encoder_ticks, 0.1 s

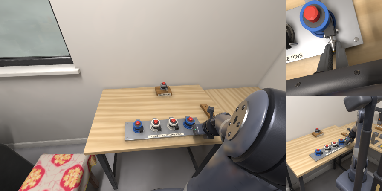R joints 40 10 118 32 34 -64, 379 -176 37, 47 0 -88, 1 -100 0, 10. Torso joints 366. Base. Camera 26 146 584, 78 -7 -62, -9 -100 0
2498,2158,3394,2417,2436,1318,10,366,0,0,2048

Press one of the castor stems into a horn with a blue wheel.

2495,2162,3390,2416,2435,1322,0,366,0,0,2048
